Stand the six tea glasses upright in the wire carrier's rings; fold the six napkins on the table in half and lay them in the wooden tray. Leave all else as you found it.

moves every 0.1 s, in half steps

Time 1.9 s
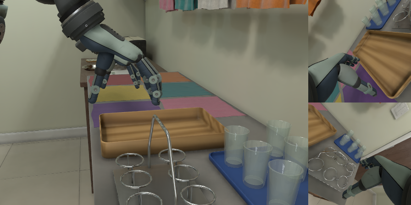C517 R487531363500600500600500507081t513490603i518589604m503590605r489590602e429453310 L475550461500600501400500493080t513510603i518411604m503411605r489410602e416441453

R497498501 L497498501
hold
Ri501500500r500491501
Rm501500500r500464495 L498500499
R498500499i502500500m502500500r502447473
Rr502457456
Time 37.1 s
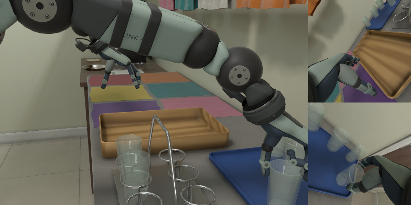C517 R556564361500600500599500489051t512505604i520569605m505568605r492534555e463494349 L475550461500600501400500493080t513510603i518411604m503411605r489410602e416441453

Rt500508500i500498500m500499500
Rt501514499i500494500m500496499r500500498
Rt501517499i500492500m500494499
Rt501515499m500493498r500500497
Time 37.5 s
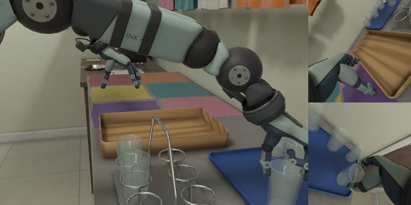C517 R556564361500600500599500489048t513508604i520569606m506568605r492534553e463494349 L475550461500600501400500493080t513510603i518411604m503411605r489410602e416441453

Rt501515499i499491499m500492498
Rr500500498
Rr500500498
Rt501516498r500500498
hold
Rr500501498
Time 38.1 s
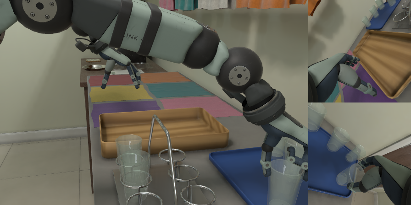C517 R556564361500600500599500489048t513507604i520568605m506568605r492534549e463494349 L475550461500600501400500493080t513510603i518411604m503411605r489410602e415441453

R496498500
hold
Rr500501499
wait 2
R496484500
R496468500
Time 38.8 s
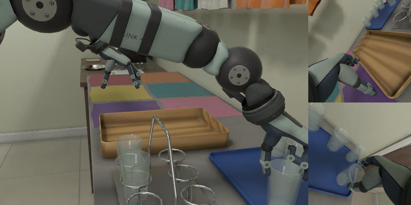C517 R556564361500600500599500489048t513507604i520568605m506568605r492535548e463493349 L475550461500600501400500493080t513510603i518411604m503411605r489410602e415441453

R494450499
R488438497499502502500
R474426496499506502500
R458418496500510500500
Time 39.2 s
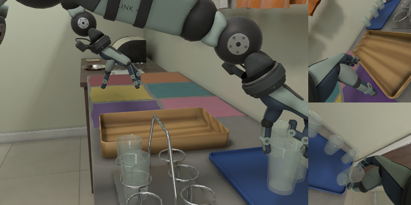C517 R554551360499600499599500487048t513507604i520568605m506568605r492535548e461483349 L475550461500600501400500493080t513510603i518411604m503411605r489410602e415441453

R443420493501514498500
R434426490500516500500
R431430491500518500500
R431432491500518500500
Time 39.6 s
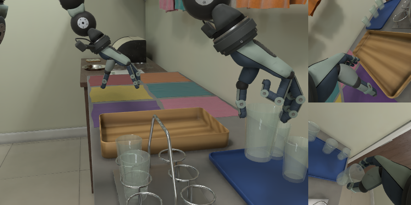C517 R541535359500600500597499476048t513507604i520568605m506568605r492535548e451464345 L475550461500600501400500493080t513510603i518411604m503411605r489410602e415441453

R426436490499520502500e454442486
R422442490501522503500e452448487
R416456489502526501500
R410472487500530500500
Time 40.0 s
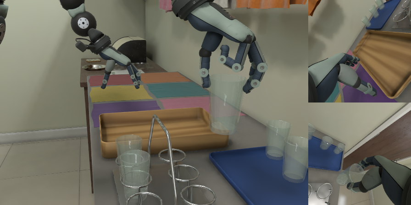C517 R525524356500600500592500460048t513507604i520568605m506568605r492535548e439452342 L475550461500600501400500493080t513510603i518411604m503411605r489410602e416441453

R405484487499532502500
R405494487499532502500
R407502488500534500500
R412512486502534501500
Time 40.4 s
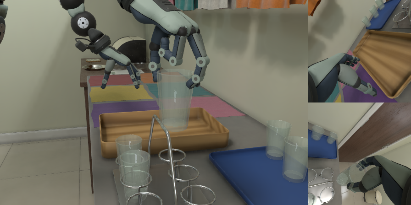C517 R505522353501600499580499439048t513507604i520568605m506568605r492535548e429444341 L475550461500600501400500493080t513510603i518411604m503411605r489410602e416441453

R432538489501532503500
R458564493499530502500
R480584497500522500500
R493590500500514500500
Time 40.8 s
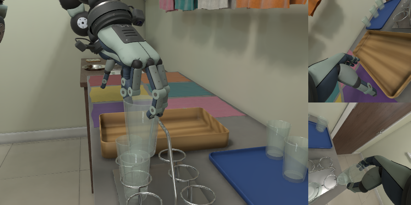C517 R495534352500600500565500424048t513507604i520568605m506568605r492535548e432446343 L475550461500600501400500493080t513510603i518411604m503411605r489410602e416441453

R497582498
R497566498500502500500
R497548498
R497532501
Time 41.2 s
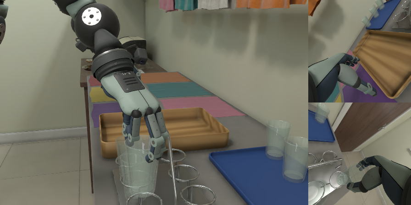C517 R494549352500600500563500422048t513507604i520568605m506568605r492535548e440453346 L475550461500600501400500493080t513510603i518411604m503411605r489410602e416441453

R497516501
hold
R498498499
hold
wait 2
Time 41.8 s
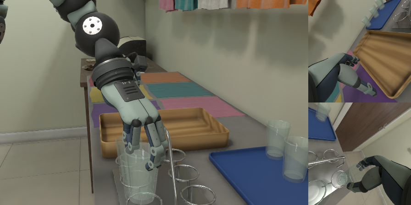C517 R494552352500600500563500422048t513507604i520568605m506568605r492535548e442454347 L475550461500600501400500493080t513510603i518411604m503411605r489410602e416441453

hold
R500498500
hold
hold
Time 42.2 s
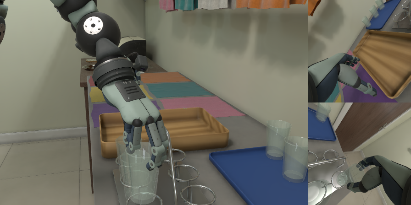C517 R495552352500600500563500422048t513507604i520568605m506568605r492535548e442454347 L475550461500600501400500493080t513510603i518411604m503411605r489410602e416441453

hold
R498502499
R497506501
R497508501
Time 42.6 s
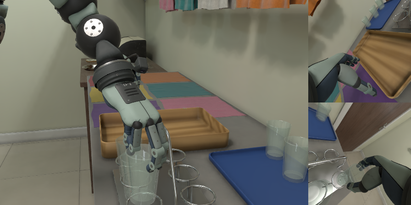C517 R495553352500600500563500422048t513507604i520568605m506568605r492535548e442454347 L475550461500600501400500493080t513510603i518411604m503411605r489410602e416441453

R497510501
R497510501
R497510501
R498510499
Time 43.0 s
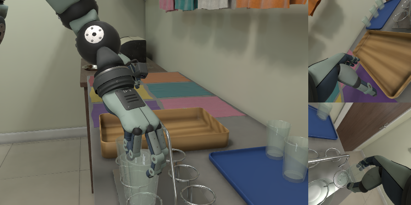C517 R495555352500600500563500422048t513507604i520568605m506568605r492535548e443456347 L475550461500600501400500493080t513510603i518411604m503411605r489410602e416441453

R498510499
R498508499
R497508498
R497510498
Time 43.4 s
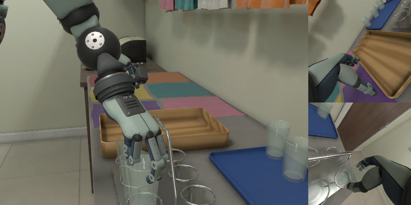C517 R495558352500600500563500422048t513507604i520568605m506568605r492535548e445457348 L475550461500600501400500493080t513510603i518411604m503411605r489410602e416441453

R498510499
R498510499
R498510499
R497510501
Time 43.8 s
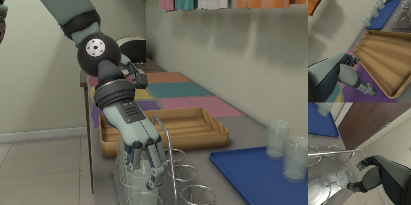C517 R495560352500600500563500422048t513507604i520568605m506568605r492535548e446459348 L475550461500600501400500493080t513510603i518411604m503411605r489410602e416441453

R497508501
R498508499
R498510499
R498510499
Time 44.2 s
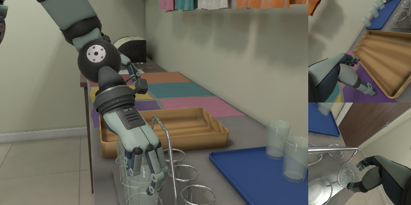C517 R495563352500600500563500422048t513507604i520568605m506568605r492535548e447460349 L475550461500600501400500493080t513510603i518411604m503411605r489410602e416441453

R498510499
R498510499
R497510501
R497510501
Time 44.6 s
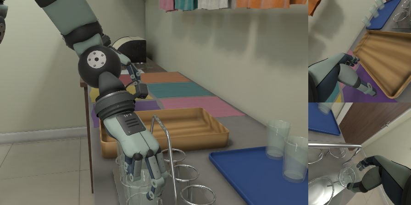C517 R495565352500600499563500422048t513507604i520568605m506567605r492535548e448462349 L475550461500600501400500493080t513510603i518411604m503411605r489410602e416441453

R498498499
R498496499
hold
hold
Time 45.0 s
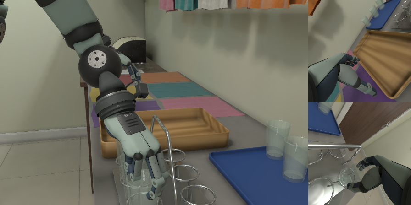C517 R495564352500600500563500422048t513507604i520568605m506567605r492535548e448462349 L475550461500600501400500493080t513510603i518411604m503411605r489410602e416441453

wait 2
Rt501511500i499495500m500496500
Rt500502500i500499500m500499500
Rt500499500i500501500m500501500
hold
Rt500499500i500501500m500501500
Ri500501500m500501500
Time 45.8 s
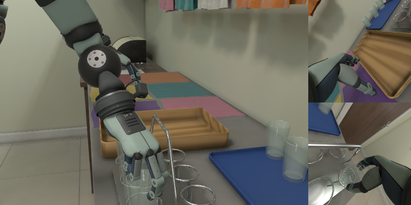C517 R495564352500600500563500422052t512505604i520570605m506569605r492535548e448462349 L475550461500600501400500493080t513510603i518411604m503411605r489410602e416441453

Rt500497500i500504500m500504500
Rt500494500i500508500m500508500r500499503
Ri500508500m500508500r500499505
Rt500497500r500498505
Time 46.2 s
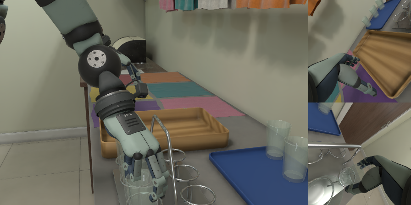C517 R495564352500600500563500422064t512500604i520577606m506576605r492535550e448462349 L475550461500600501400500493080t513510603i518411604m503411605r489410602e416441453

Rr500499504
Rt500501500r500500503
hold
hold
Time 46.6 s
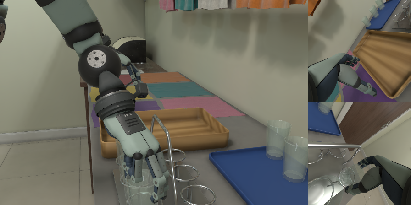C517 R495564352500600500563500422066t512500604i520579605m506578605r492534555e448462349 L475550461500600501400500493080t513510603i518411604m503411605r489410602e416441453

R498488499
R497474501
R497458501
R496446500
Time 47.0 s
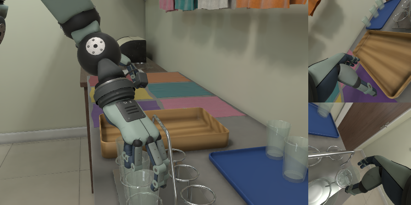C517 R495558352500600500563500422066t512500604i520579605m506578605r492534555e446458348 L475550461500600501400500493080t513510603i518411604m503411605r489410602e416441453

R497430498
R498418499
R500414500
R503418499501498498500
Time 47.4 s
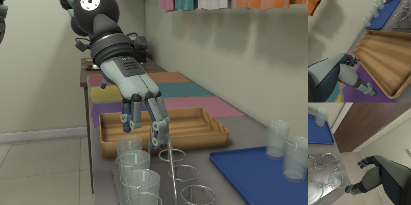C517 R495541352500600500563500422066t512500604i520579605m506578605r492534555e437450346 L475550461500600501400500493080t513510603i518411604m503411605r489410602e416441453

R513438498501488498500
R525460501500476500500
R532480501499470502500
R533492499500470500500
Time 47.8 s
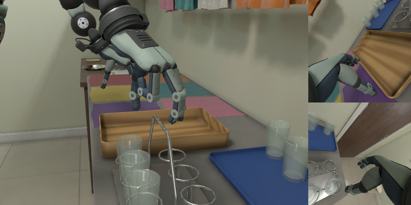C517 R501533353500600500576500435066t512500604i520579605m506578605r492534555e432446343 L475550461500600501400500493080t513510603i518411604m503411605r489410602e416441453

R526498499500474500500
R521496501500480500500
R516496500500484500500
R510498499501488498500
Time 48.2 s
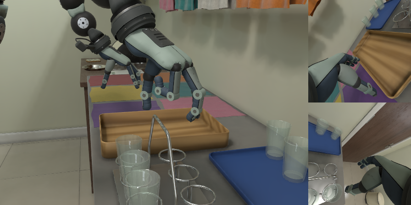C517 R505533353500600500584500445066t512500604i520579605m506578605r492534555e433447340 L475550461500600501400500493080t513510603i518411604m503411605r489410602e416441453

R505498499
R500498500
hold
hold
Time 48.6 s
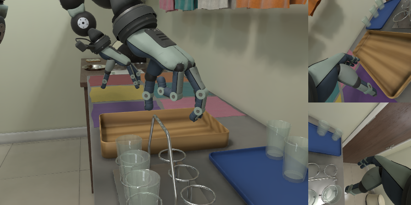C517 R506533353500600500585500447066t512500604i520579605m506578605r492534555e433447339 L475550461500600501400500493080t513510603i518411604m503411605r489410602e416441453

B500500501
B503499509
B509499525
B515498542
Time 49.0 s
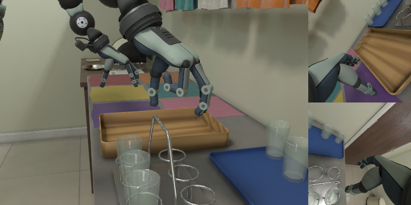C517 R509532359501600500588500452066t512500604i520579605m506578605r492534555e436447341 L473550465500600501401500488080t513510603i518411604m503411605r489410602e415441454

B519498555
B522497563
B523497567
B522498565
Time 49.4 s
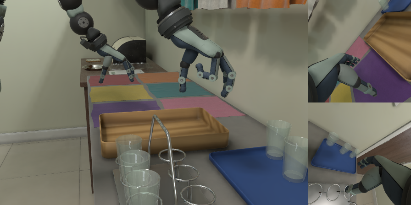C517 R524533386500600500595500469066t512500604i520579605m506578605r492534555e454447353 L468550483499600500405499470080t513510603i518411604m503411605r489410602e413441461

B519498557
B515498544
B510499528
B504500511
